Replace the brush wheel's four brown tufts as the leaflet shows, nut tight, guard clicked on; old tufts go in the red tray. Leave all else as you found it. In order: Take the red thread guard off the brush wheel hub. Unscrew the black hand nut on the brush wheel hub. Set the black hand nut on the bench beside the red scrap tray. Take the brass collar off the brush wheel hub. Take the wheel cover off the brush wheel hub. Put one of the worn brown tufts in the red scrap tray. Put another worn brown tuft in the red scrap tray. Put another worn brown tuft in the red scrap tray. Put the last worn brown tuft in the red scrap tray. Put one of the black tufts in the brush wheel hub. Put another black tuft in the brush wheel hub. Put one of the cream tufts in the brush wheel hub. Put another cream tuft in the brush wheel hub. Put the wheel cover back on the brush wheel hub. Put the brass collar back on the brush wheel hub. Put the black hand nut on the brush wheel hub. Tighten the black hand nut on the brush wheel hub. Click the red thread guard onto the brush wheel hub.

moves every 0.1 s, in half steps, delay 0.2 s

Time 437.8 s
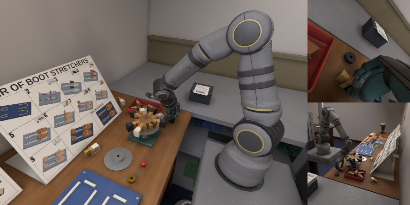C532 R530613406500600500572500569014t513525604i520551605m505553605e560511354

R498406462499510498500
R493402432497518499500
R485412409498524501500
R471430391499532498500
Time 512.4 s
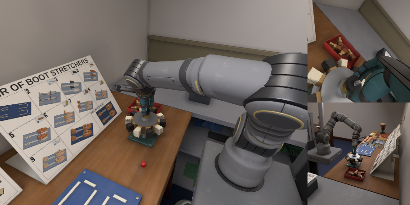C532 R500588380499600500553500585025t511519605i520558605m506557605e544526303

R499500503499610503500t503512497i499497499m500496498e423542557
R499500503498574501500t501503500i500499500m501499500
R499500503498536501500t501500500i500501500m501501500
Rt502499500i500502500m500502500
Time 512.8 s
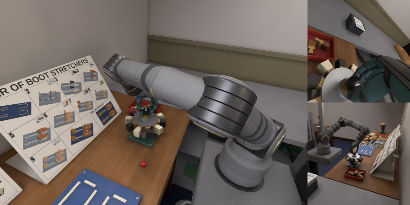C532 R500588380499600502594500533026t510518604i520557605m505557605e530535311

Rt502499500i500503500m500503500
R498498501499500503500t502499500i500504500m500503500
Rt502495500i500507500m500507500
Rt502494500i500506500
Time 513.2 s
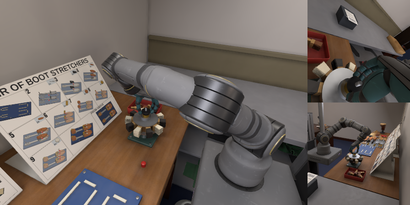C532 R500589380499600502596500528032t510516605i520560605m505560605e529536312

Rt502496500m500505500
Rt501499500i500502500
R500498500500470500500
R501498502500428500500t500501500
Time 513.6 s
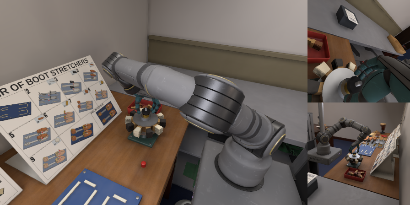C532 R500588380499600502596501528042t513511605i520566605m505566605e529535312

R500498500500394500500e580448452
R500498500500382500500
R501498502500378500500
R501500502500378500500
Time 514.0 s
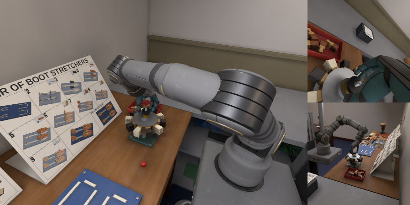C532 R500588380498600500566501575042t513512605i520566605m505567605e541528305

R501500502500380500500
R498500501500380500500
R498498501500380500500
R498500501500382500500
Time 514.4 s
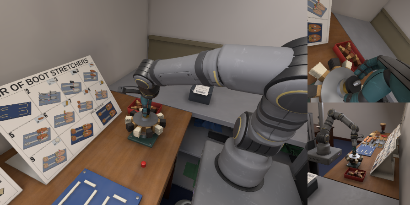C532 R500588380498600498494501600042t513512605i520566605m505567605e562515307

R498502501500390500500
R499502503503398501500
R499502503503404501500
R499500503502406499500
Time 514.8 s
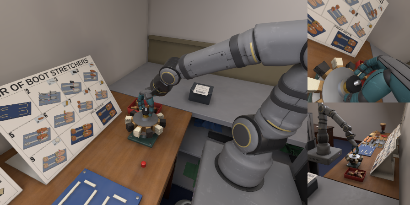C532 R500588380500600498430502571042t513512605i520566605m505567605e578508323

R499500503500406500500
R500498504500402500500
R499498503501392502500
R497498503501384502500
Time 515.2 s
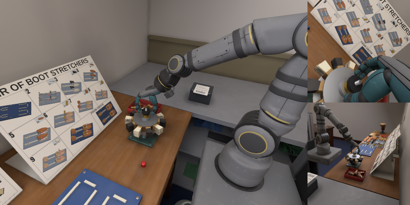C532 R500588380501600498402502519042t513512605i520566605m505567605e580506335

R497498503501378502500
R499498503501378502500
R501500502500378500500
R500500500500380500500
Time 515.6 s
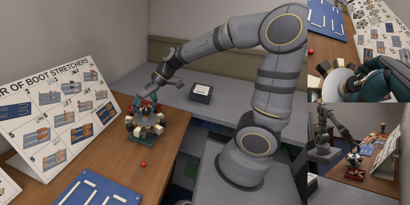C532 R500588380502600500416501446042t513512605i520566605m505567605e568508345

R500500500500380500500
R500500500500380500500
R502500499499378498500
R500500500499396498500t500505500i500495500m500495500
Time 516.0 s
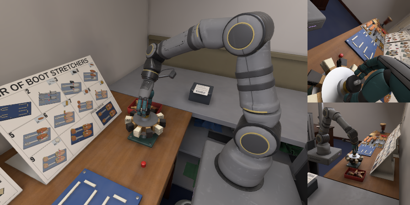C532 R500588380501600501477501403042t513512605i520566605m505567605e554514355

R500500500499436498500
R500500500500472500500t500505500i500495500m500495500
R500498500500492500500t500505500i500495500m500495500
R500498500t500504500i500495500m500495500
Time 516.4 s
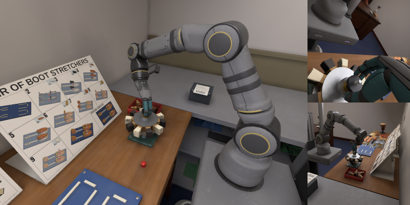C532 R500588380501600501525501403033t513516605i520562605m505562605e548518358

Rt500504500i500495500m500495500
Rt500503499i499499499m500499499
Rt501510498i499497499m500497499
R501500502500520500500t501516496i499494499m500494498
R501500502500560500500t501516496i499492499m500493498
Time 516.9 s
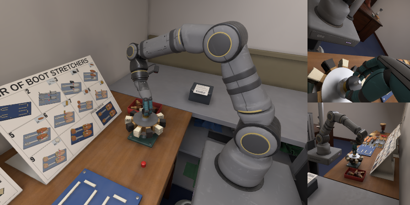C532 R500588380501600501526501404028t513519605i520559605m505559605e548518358

R500500500500598500500t502516496i499491498m499492497
R500500500500616500500
R500500500500620500500t503516496
R500498500500620500500m500493498
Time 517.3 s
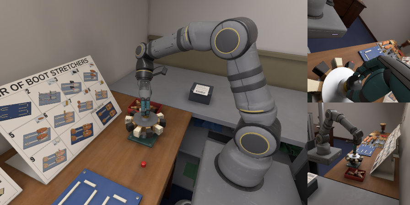C532 R500588380502600501476501403025t512520604i520558605m505558605e554514355

R500498500501622502500
R501500502501622502500
R501500502500620500500
R501500502500620500500
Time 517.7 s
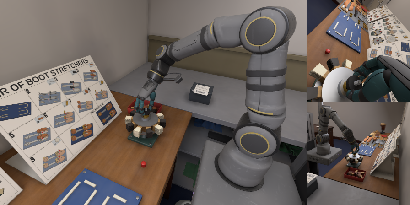C532 R500588380502600500415501448025t512520604i520558605m505558605e568508345

R500500500500616500500
R500498500501608502500
R498498501501600502500e517502438
R498500501501594502500
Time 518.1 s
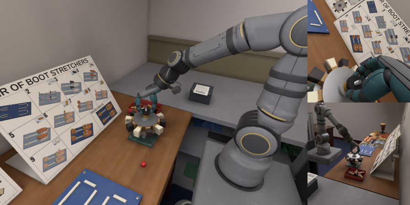C532 R500588380501600498402501520025t512520604i520558605m505558605e580506335

R498500501500592500500
R498498501500594500500
R498498501500604500500e436526411
R498498501500614500500
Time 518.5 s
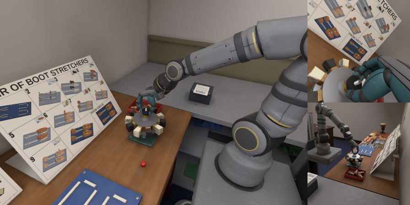C532 R500588380499600498430501572025t512520604i520558605m505558605e577508322

R499500503500620500500e399550414
R499500503500622500500
R499500503500622500500
R499500503498622501500
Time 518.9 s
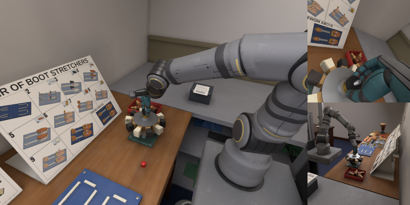C532 R500588380499600499497500600025t512520604i520558605m505558605e561516306

R499500503498622501500
R499500503498622501500
R499500503498622501500
R499500503498610501500t502511498i499495499m500496499e423542557
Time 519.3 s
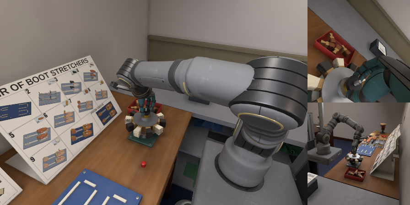C532 R500588380499600501568500573025t512519604i520558605m505558605e540528305

R499500503500574500500t501503500i500499500m500499500
R499498503500536500500t501499500i500501500m500501500
R500498500499512503500t501499500i500502500m500502500
Rt501499500i500503500m500502500
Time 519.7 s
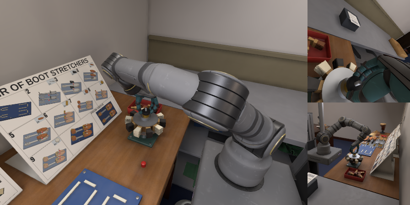C532 R500588380500600502596500529028t511518605i520558605m505558605e529534312

Rt501498500i500503500m500503500
Rt501494500i500507500m500507500
Rt502494500
Rt501497500
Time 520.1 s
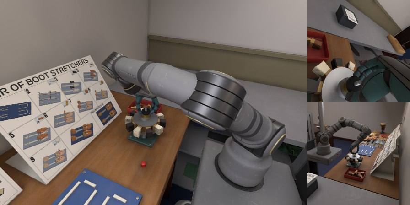C532 R500588380499600501596501528035t512515605i520562605m505562605e529534313

hold
R499500503500488500500
R499500503500448500500
R501500502500410500500e565458456
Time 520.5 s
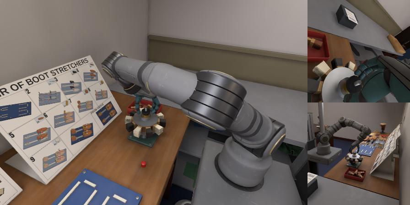C532 R500588380499600501595501530042t513512605i520566605m505567605e530534312

R502498499500386500500
R501498502500380500500
R501498502500378500500
R501500502502378499500
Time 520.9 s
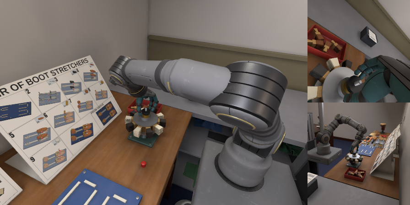C532 R500588380498600500558501581042t513512605i520566605m505567605e544525305

R500500500502380499500
R498500501501380502500
R498500501498382501500
R498502501500386500500
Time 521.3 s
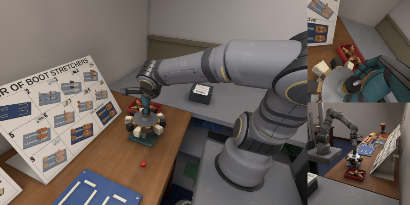C532 R500588380499600499485501599042t513512605i520566605m505567605e565513309

R499502503500394500500
R499502503503404501500
R500502504502410499500
R499500503502410499500
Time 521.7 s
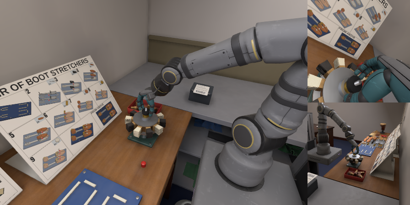C532 R500588380500600498425501566042t513512605i520566605m505567605e579507325

R499498503500408500500
R499498503500402500500
R498498505501390502500
R497498503501382502500
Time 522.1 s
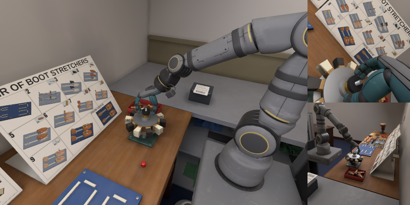C532 R500588380502600498401502514042t513512605i520566605m505567605e580506336

R499498503501378502500
R499500503500378500500
R501500502500378500500
R500500500498378501500
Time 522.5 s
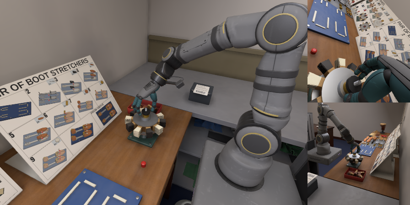C532 R500588380502600500419502442042t513512605i520566605m505567605e566508346

R500500500498380501500
R500500500499380498500
R500500500499382498500t500503500i500499500m500499500
R500500500500408500500t500507500i500495500m500495500
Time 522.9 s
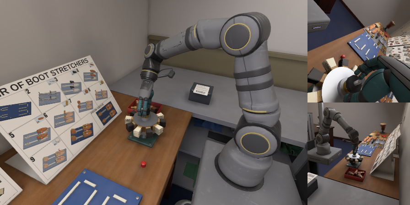C532 R500588380501600501483501401042t513512605i520566605m505567605e553514355

R500500500500446500500
Rt500505500i500495500m500495500
Rt500505500i500495500m500495500
Rt500502500i500495500m500495500
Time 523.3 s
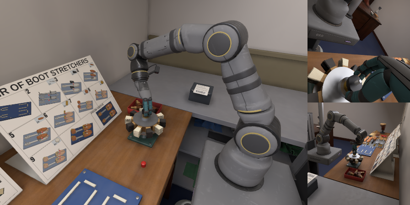C532 R500588380501600502526501403031t513518605i520562605m505562605e547518357

Rt500499500i500498500m500495500
Rt500506498m500499499
Rt501513497i499496499m500497498
R501500502500530500500t501520495i499493498m500494497
R500500500500572500500t502520495i499491498m500492498
R500498500500604500500m500491498
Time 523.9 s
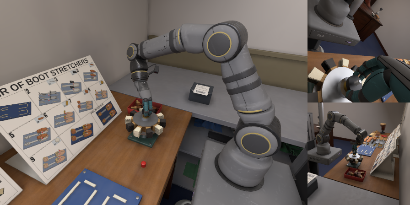C532 R500588380501600502525501403027t513519604i520559605m505559605e548517357

R500498500498618501500
R500498500498620501500
R500498500500620500500m499492497
R500498500500620500500
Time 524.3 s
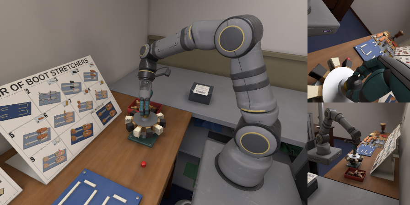C532 R500588380502600500462501408026t512520604i521558605m506558605e558511352

R498498501500620500500t502514497i498494499m500494498
R498500501500620500500t502516496m500493498
R499500503500618500500t503519495i498493498m500492497
R499498503500614500500t503520494i499492498
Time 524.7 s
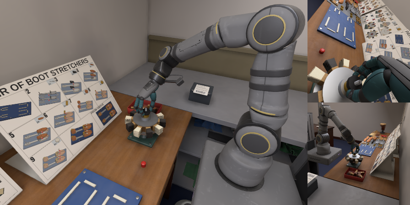C532 R500588380502600499408501461026t512519605i520558605m505558605e572507342

R499498503501608502500e543502443
R499498503503602501500t502518495i499492498
R499498503503596501500t502515496i499493498m500493498e491506431
R496498501500592500500t502513497i499494498m500494498
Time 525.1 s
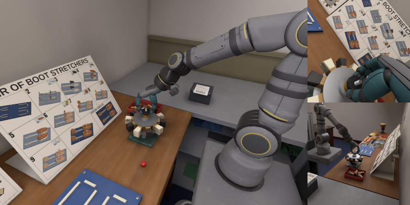C532 R500588380501600498405501531025t513520604i520558605m505559605e581506331

R497498503498596501500m500493497
R499498503498604501500t504516496i498493498m499492497e436524417
R501498504501614502500t506519494i498493498m499490496
R501498504500620500500
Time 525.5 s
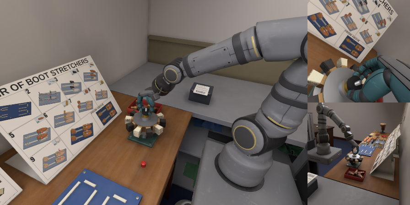C532 R500588380500600498439501579025t510520604i521557605m506559605e574509318

R501498504500622500500e394554440
R501498504500622500500t503517495m500492497
R501498502500622500500t503519494m500491497
R501498502498622501500
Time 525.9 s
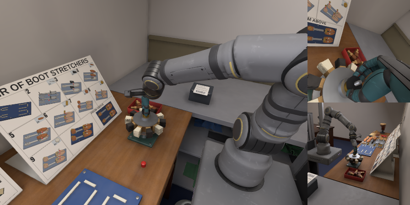C532 R500588380498600500509500600025t513520604i520558605m505558605e556518306

R503498501498600501500t506520494
R502498499498558501500t508520495m499491497
Rt511520495
R503498497498506501500
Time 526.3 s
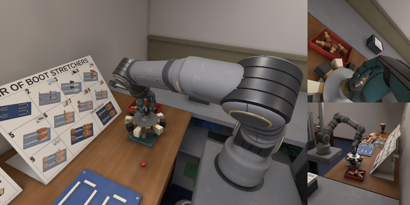C532 R499589381499600501570500571025t508520604i520556604m506559605e539528306

hold
hold
Rt506510498i499497499m499495498
Rt499500500i500499500m500499500
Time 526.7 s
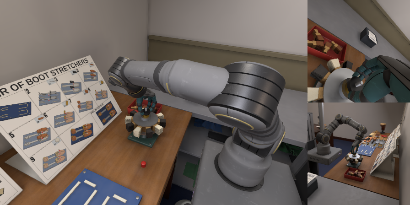C532 R499589381499600501573500568025t509520604i521556604m506559605e539528306

Rt500499500i500501500m500501500
Rt500499500i500502500m500502500
Rt501499500i500503500m500503500
Rt500498500i500503500m500503500
Rt502493500i499508500m500506500
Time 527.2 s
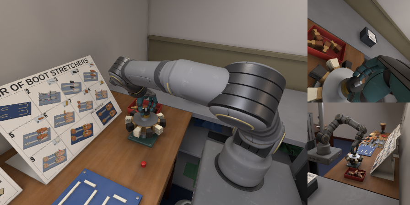C532 R500589380499600501574500568030t508517604i521559605m506561605e539528306

Rt503494500m499504500
Rt503496500
Rt503499500
Ri500500501
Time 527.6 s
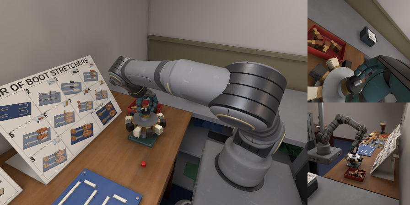C532 R500588380498600501574501568042t511512604i520566605m505566605e539528306

hold
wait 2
R501496502500492500500
R501490502500476500500
R501478502500462500500
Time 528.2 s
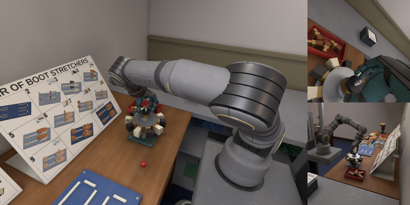C532 R500588380498600501573501568042t512511604i520566606m505566605e539528306

R501464502500456500500
R501456502500454500500
R501454502500454500500
R501464502500464500500
